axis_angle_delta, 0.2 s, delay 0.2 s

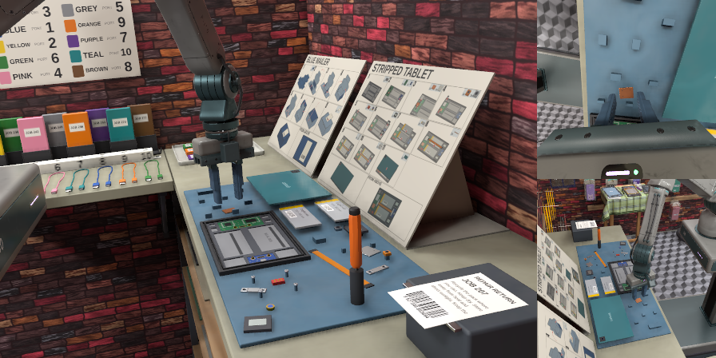R 498 266 40, 0 0 -100, 96 27 0, 34. Base. Camera 406 -747 359, 17 95 -28, 98 -19 -8

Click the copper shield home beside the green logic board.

position: 0.0 -0.1 -2.0; rotation: -0.08 0.08 -0.99 0.8
base: 0.0 0.0 0.0
